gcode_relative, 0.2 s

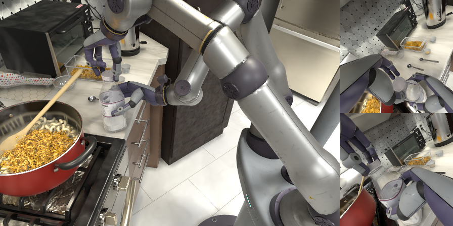R 591 -100 89, 82 46 -35, 49 -87 1, 61, tips 16 13 137, 26 90 138, 5 90 138, -15 90 134. L 592 -105 202, -3 4 -100, -81 58 5, 46, tips 17 -20 137, 25 -82 138, 6 -82 138, -11 -30 87. Camera 432 522 579, -3 -77 -64, -100 0 6

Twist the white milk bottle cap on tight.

T1 G91 G1 X0.0 Y0.0 Z0.0 A0.0 B0.0 C0.0 S45.6
T1 M100 (thumb) 0.1 -1.0 0.0
T2 G91 G1 X-1.0 Y-0.7 Z0.0 A0.2 B-0.6 C16.6 S45.7
